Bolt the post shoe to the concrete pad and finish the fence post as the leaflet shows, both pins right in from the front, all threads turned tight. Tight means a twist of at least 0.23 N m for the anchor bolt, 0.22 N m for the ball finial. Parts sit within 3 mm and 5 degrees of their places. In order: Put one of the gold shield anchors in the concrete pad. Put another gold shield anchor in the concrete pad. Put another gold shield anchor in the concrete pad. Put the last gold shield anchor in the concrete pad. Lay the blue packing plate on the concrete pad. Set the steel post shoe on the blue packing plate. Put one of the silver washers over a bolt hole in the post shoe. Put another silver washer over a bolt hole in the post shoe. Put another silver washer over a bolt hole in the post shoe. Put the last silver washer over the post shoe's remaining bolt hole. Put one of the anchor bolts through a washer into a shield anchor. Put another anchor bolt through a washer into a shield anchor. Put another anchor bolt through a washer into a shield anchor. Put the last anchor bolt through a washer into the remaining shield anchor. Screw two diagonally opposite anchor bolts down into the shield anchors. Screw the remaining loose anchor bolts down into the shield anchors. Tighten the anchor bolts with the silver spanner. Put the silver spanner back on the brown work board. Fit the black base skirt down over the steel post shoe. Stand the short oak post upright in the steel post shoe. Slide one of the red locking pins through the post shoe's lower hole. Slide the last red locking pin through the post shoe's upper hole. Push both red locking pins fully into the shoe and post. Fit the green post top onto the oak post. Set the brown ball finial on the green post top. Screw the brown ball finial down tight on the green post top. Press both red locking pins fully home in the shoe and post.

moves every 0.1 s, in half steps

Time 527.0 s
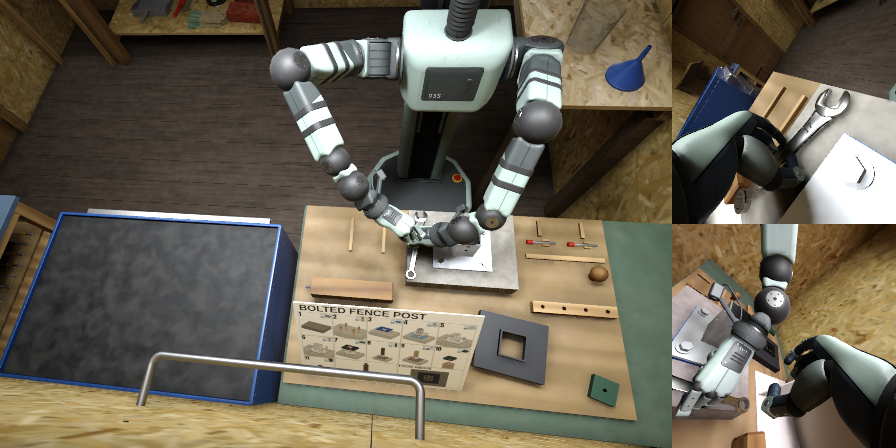C566 R524729336528594479576465445020t514517590i514562592m505536562r492534556e460660414 L534766347499600500597501474010t514477590i515446591m505464562r492466555e590674379

Lt500497500i500505500
Lt500497500i500505500
Lt500501500i500501500
Lt500499499i500502499
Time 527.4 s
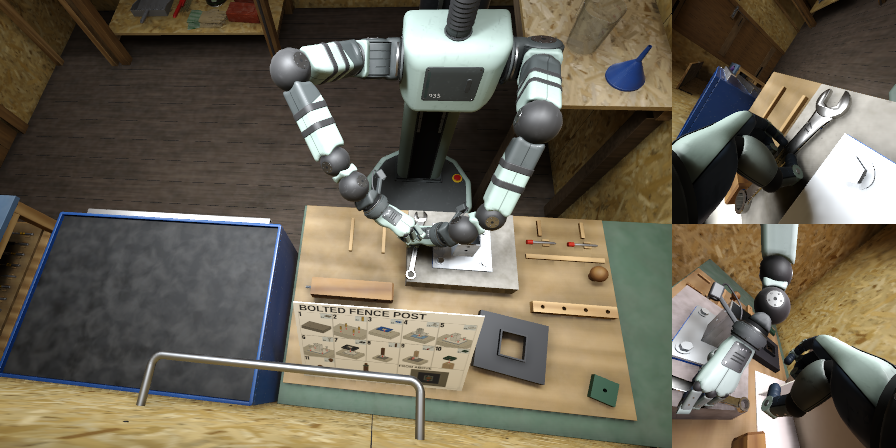C566 R524729336528594479576465445020t514517590i514562592m505536562r492534556e460660414 L534766347499600500597501474007t514476590i515449592m505464562r492466555e590674379

Lt501497498i501504498m500500498r500500498
Lm500500497
L503494503t501496498i501505498r500500497
L503488503t500495498m500500497
L500484503t500494498i501506497r500500498
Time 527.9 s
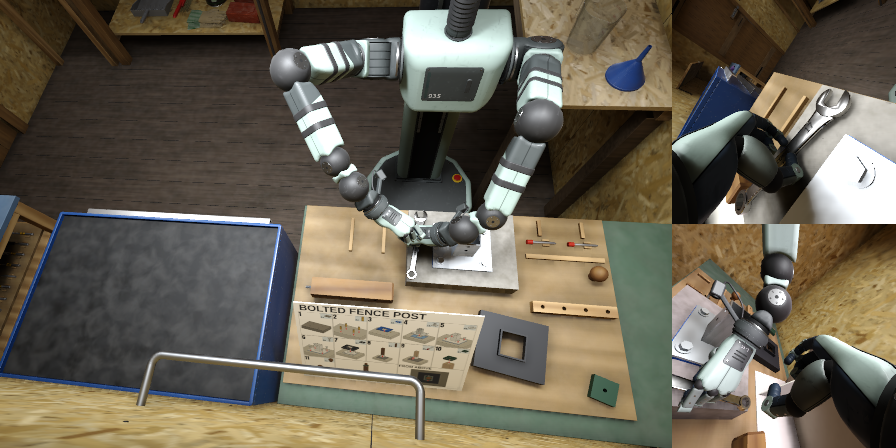C566 R524729336528594479576465445020t514517590i514562592m505536562r492534556e460660414 L534765347499600500597501474006t515475591i515449592m505464558r492466552e591674379

L500484503i501507496m500500497r500500498
L503488503t500493497i501508496r500500498
hold
Lm500500498r500499498
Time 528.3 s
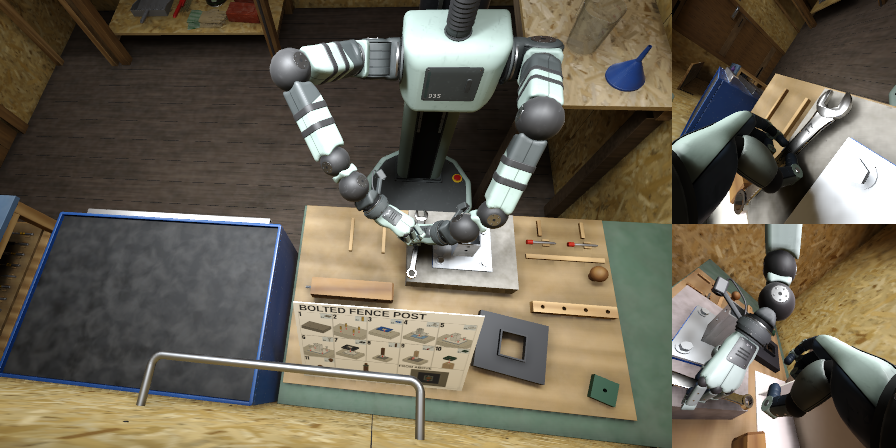C566 R524729336528594479576465445020t514517590i514562592m505536562r492534556e460660414 L534763347499600500597501474006t515476591i515450592m505464556r492466550e591672380

hold
hold
R487496509 L506476502500498500500m500499498r500499498
R472492518 L510450504500494500500
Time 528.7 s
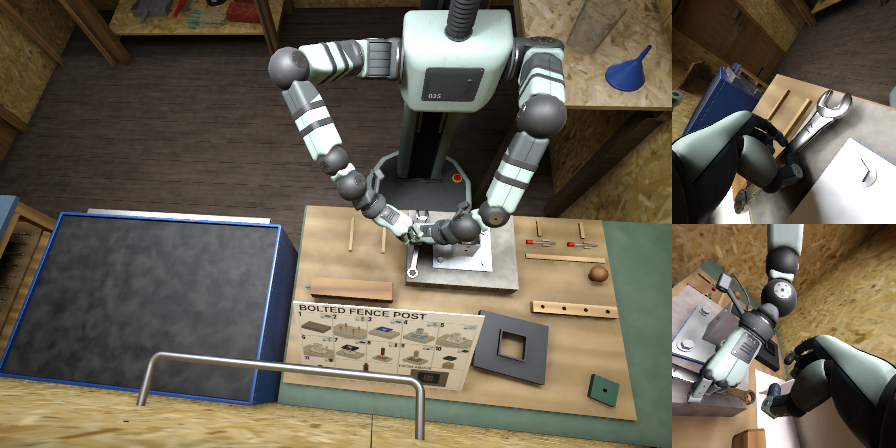C566 R523729337528594479576465445020t514517590i514562592m505536562r492534556e459660415 L534762347499600501597501475006t515476591i515450592m505463554r492465548e591671380

R462488525 L513432503499492502500
R459488526 L516424503499492502500
R463490521 L520422501500490500500
R474492515 L526426501502488501500
